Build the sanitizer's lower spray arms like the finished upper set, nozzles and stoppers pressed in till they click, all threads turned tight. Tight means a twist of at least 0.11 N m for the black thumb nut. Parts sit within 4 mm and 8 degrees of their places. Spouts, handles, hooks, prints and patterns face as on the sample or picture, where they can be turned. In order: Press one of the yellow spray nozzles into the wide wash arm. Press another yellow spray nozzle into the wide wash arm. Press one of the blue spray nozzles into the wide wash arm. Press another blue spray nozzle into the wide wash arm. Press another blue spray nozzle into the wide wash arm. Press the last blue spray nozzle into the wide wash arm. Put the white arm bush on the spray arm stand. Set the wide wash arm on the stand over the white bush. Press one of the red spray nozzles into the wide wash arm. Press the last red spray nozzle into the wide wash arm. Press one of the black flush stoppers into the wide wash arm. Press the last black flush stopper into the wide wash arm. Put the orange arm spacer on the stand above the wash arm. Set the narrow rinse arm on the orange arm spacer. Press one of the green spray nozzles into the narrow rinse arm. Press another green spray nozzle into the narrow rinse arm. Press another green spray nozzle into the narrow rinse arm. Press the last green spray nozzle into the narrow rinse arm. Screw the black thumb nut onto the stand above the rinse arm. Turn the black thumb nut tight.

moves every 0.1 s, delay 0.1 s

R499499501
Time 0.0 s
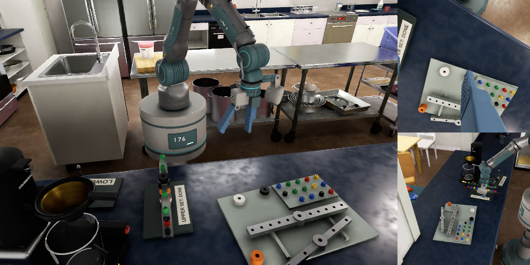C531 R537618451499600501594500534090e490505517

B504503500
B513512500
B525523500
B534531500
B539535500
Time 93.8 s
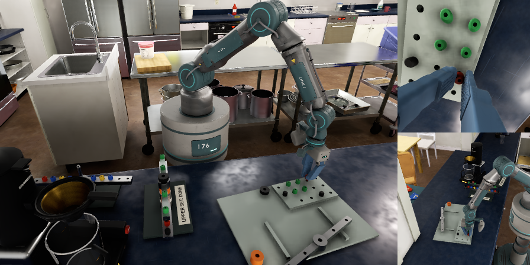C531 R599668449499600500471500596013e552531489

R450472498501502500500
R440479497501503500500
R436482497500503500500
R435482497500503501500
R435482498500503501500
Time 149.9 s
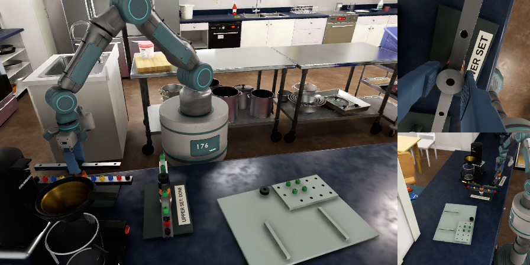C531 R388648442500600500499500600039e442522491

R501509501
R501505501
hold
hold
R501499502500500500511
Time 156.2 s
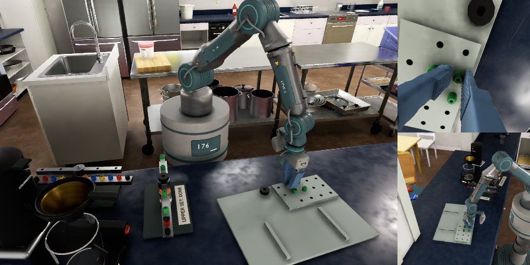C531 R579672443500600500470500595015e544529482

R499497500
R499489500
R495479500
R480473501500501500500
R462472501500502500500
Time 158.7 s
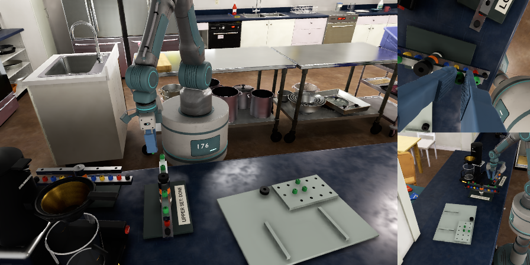C531 R452630441502600500487500599013e478501505

R435504500
R435504499500502501500
R435504499500503501500
R435505499500503502500
R435505500500503502500
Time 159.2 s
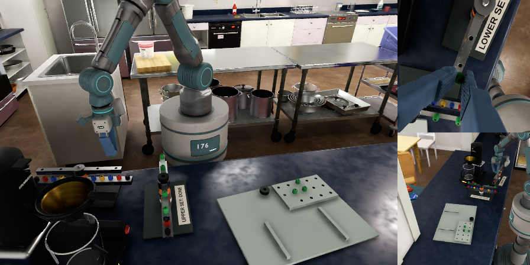C531 R418632440502600500492500600013e462508498

R436505500
R439504500500502501500
R445504500500503501500
R454504500
R462504500
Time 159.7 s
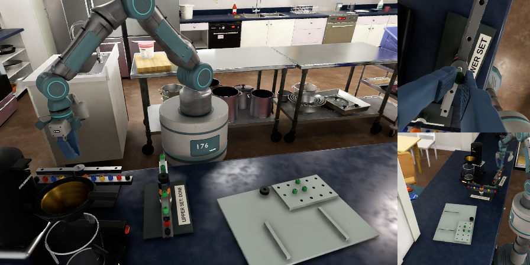C531 R385635440502600500497500600013e443520493

R472504500499501501500
R482505500
R491503500
hold
hold
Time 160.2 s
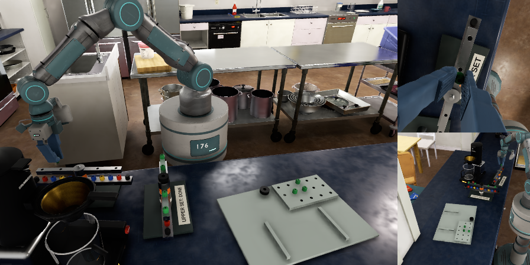C531 R372638439501600500498500600013e435527491

hold
hold
R501499502
R502499502
R502498502
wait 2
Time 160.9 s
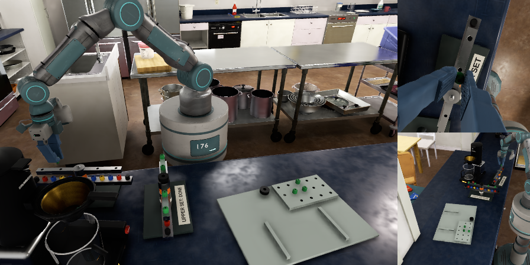C531 R372638439501600500498500600013e436526492

hold
R501509502
R502518502501501500500
R502518502
R501513501500500501500
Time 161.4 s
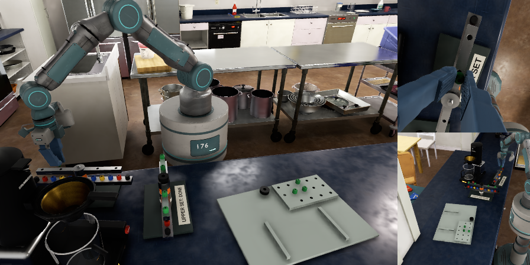C531 R372643439501600501499499600013e434528491

R501511502
R501511502
R502514502
R502518502
R502516502
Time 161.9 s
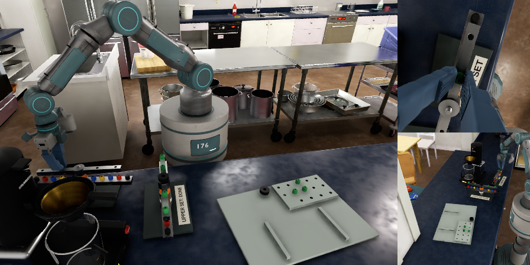C531 R372647439500600500499500600013e433530489

R502513502
R501505502
R501498501
R501496501
hold
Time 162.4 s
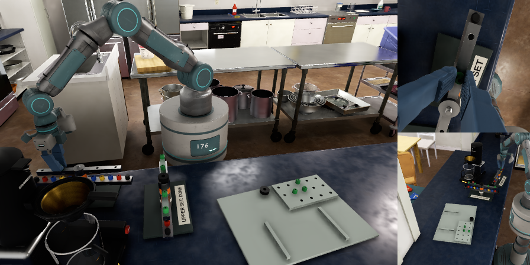C531 R372647439501600501499499600013e433530489

hold
hold
hold
R501498502500500500510
R501498502500500500509
hold
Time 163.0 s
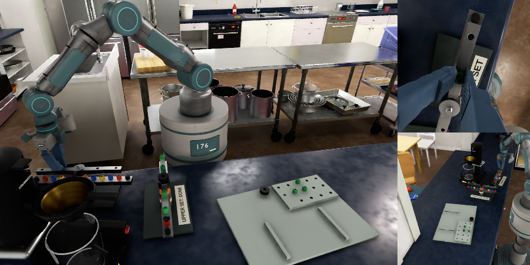C531 R372646439500600501499499600013e433530489

hold
R500497501
R500492501
R503486502
R515480502
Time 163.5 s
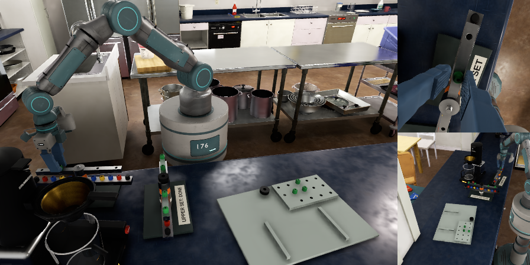C531 R372645439500600501499499600023e434529490

R530478501500499500500
R548482501500498500500
R559489501500498500500
R565493500500498499500
R565493500500497499500
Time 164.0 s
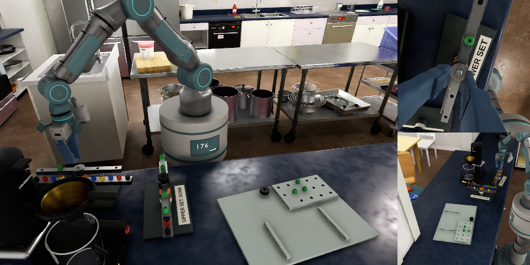C531 R391637439499600500497500600023e447518493

R565493501500497499500
R565493501500498499500
R565493500500498499500
R565493500500497499500
R566494500500497499500
